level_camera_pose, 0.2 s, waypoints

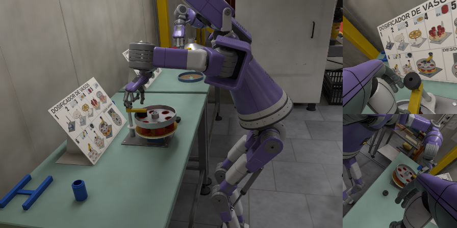R 31 381 1636, 0 100 -1, -23 0 -97, 36, tips 15 21 124, 24 72 125, 6 72 125, -10 40 66. L -207 519 1225, -1 100 0, 85 0 52, 45, tips 15 -17 124, 24 -77 125, 6 -76 125, -10 -40 66. Base. Camera 713, -3 43 90, 100 8 0
R508595659500600499477500403036t500500500i500500500m500500500r500500500 L448630556499600500585500552045t500500500i500500500m500500500r500500500 B500500500

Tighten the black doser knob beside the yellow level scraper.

R508595659500600500477500403036 L441630558499600500586501551045t500501500i500499500r500499499
